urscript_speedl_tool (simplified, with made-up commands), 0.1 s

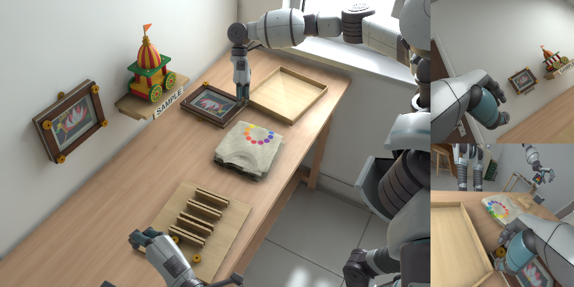R 98 1057 1326, 0 100 0, -8 0 -100, 36, tips 21 30 153, 34 86 155, 9 86 155. L -171 865 517, -56 64 53, 46 77 -44, 24, tips 21 -35 153, 30 -80 155, 6 -80 155. Base. Camera 1112, -1 71 71, 100 1 0

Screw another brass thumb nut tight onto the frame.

right: speedl(in_tool([0.000, 0.000, 0.000, 0.00, 0.00, 0.00]), a=5)
right: rq_move(181)
right: set_thumb([-0.001, 0.020, 0.000])
right: set_index([0.000, -0.019, 0.000])
right: set_middle([0.000, -0.020, 0.000])
left: speedl(in_tool([0.000, 0.000, 0.000, 0.00, 0.00, 0.00]), a=5)
left: rq_move(203)
left: set_thumb([0.000, 0.000, 0.000])
left: set_index([0.000, 0.000, 0.000])
left: set_middle([0.000, 0.000, 0.000])
set_base([0.000, 0.000, 0.00])
